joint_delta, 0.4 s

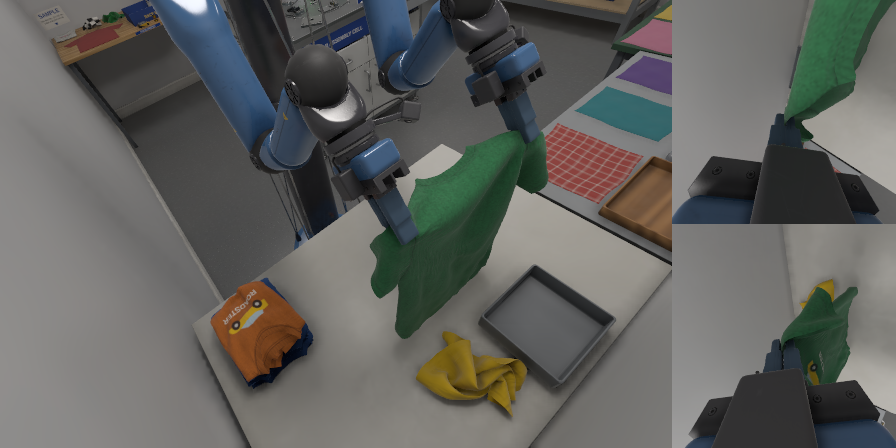R joints -3 19 123 -2 -102 91, 603 -196 429, 64 0 -77, -77 -1 -64, 6. L joints -20 22 118 -13 -101 -77, 603 79 429, 64 0 -77, -77 -1 -64, 3. Torso joints 839. Base. Camera 790 -385 796, -56 28 -78, 61 78 -16

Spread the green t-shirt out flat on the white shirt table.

R501509475501513422499 L508508477508513457497 B500500500
